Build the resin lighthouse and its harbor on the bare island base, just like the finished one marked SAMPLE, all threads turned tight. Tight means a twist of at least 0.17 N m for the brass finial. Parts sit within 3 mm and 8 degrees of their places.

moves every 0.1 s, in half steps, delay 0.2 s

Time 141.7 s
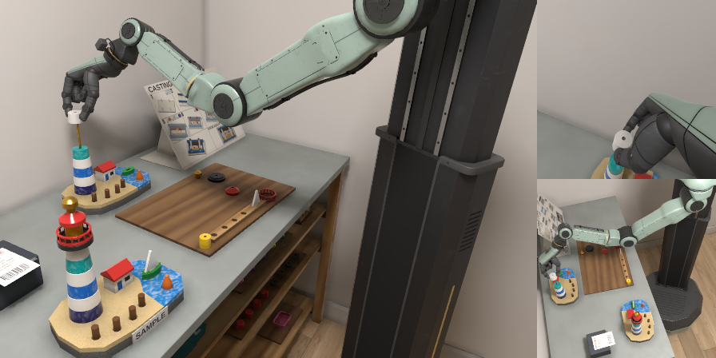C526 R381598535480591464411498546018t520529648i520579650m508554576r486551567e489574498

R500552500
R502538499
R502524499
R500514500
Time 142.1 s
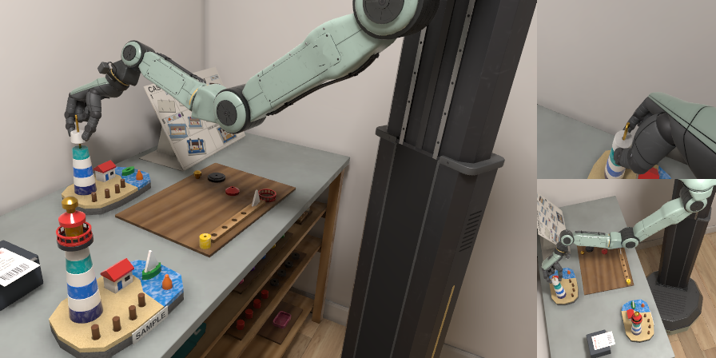C526 R381612535480591464411499545018t520529648i520579650m508554576r486551567e491577497

R500506500
hold
hold
hold
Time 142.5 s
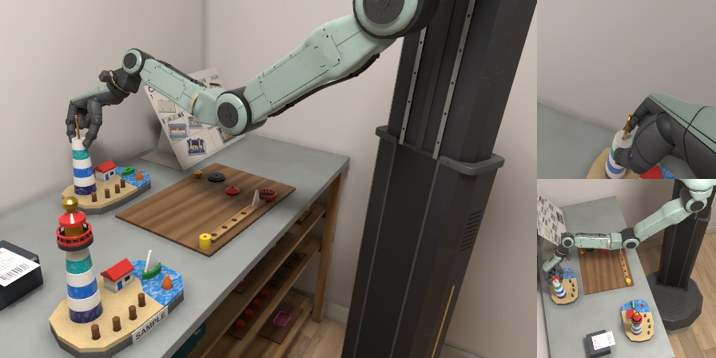C526 R381616535480591464411498546018t520529648i520579650m508554576r486551567e492578497

Rt502517497i502485496
Rt501505501i500500501m500500502r500500501
Rt500486503i499521503m500498504r500499504
Rt499468501i498534501m500499510r500499506
Rt499461498i499539497m500499507r500499506
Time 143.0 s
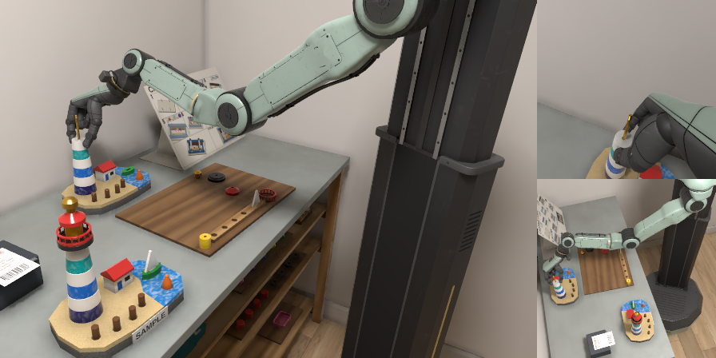C526 R381615535480591464411498546020t520529650i520581651m508553577r486551568e492578497

Ri501526495m500500508r500499507
Rt500486497m499500505r500499506
Rr500499505
hold
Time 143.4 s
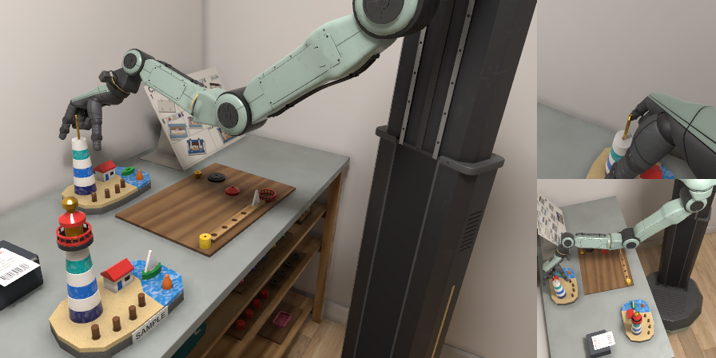C526 R381616535480591464411498546078t519490648i519623649m508552587r486549576e492578497

R501498502t500503501i499493502
R504484509t500507501i499489502
R512470521t500510501i500487501
R526466541t500510500i500489500
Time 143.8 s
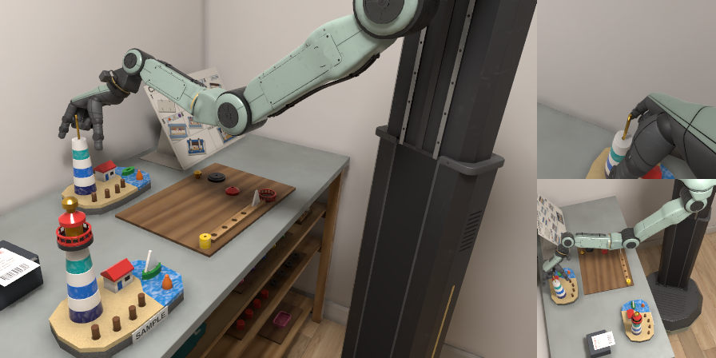C526 R382614536480591464411498546076t519490648i519618650m507552589r486549580e492577497

R538474553502500499500t500510500i500491500
R552494548505504496500t500510500i500490498
R565514538506506495500t500510500i500490492
R578528534508508494500t500510496i501490487
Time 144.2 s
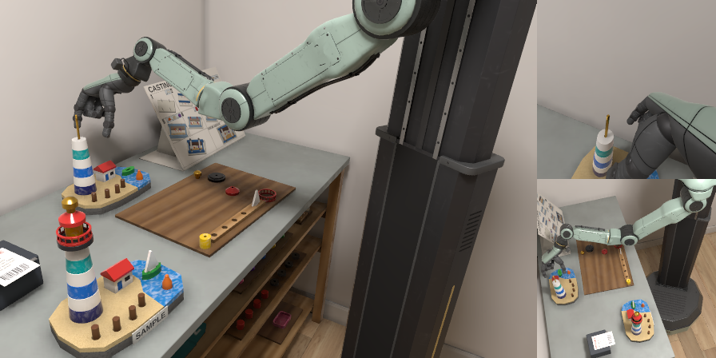C526 R388609545480592466411498546058t519502649i519606650m507552589r486549580e494576501

R586534532509510491500t501511488i502493486
R591536534511510490500t502510484
R590536535509510491500t502508488i501499497
R590538535509510491500t499503501i501494496m500500499r500500499
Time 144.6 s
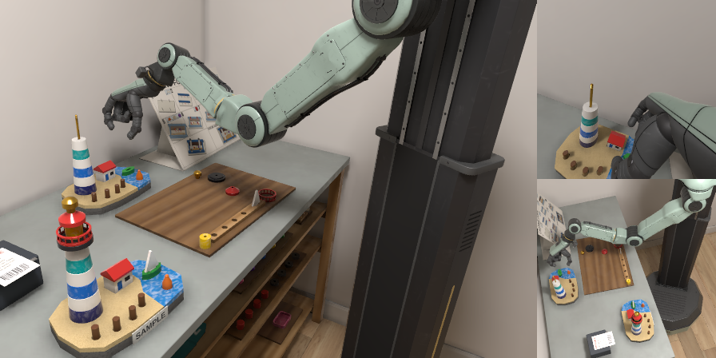C526 R406615553483595473415499552036t520517641i521592635m507552589r486549580e503585500

R591540532510510489500t499499501i500498498m500501500r501500500
R591540532510510489500t500500499i500499500
R589540533508510489500t501507493i501496498m501500498r500500498
R589540533508512489500t501512493i501491497m501500496r500500496
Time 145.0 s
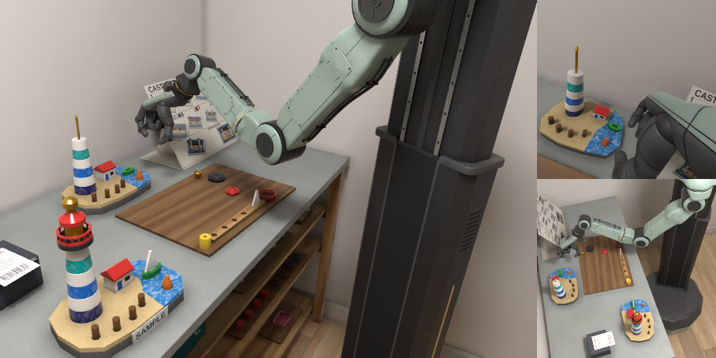C526 R427624561487598482419500559031t521521636i522589631m507552589r487549580e515594497

R589540533510512489500
R589540533510510489500t500495499i499506501m500500503r500500502
R588542531508510489500
R583542531508510489500t500492501
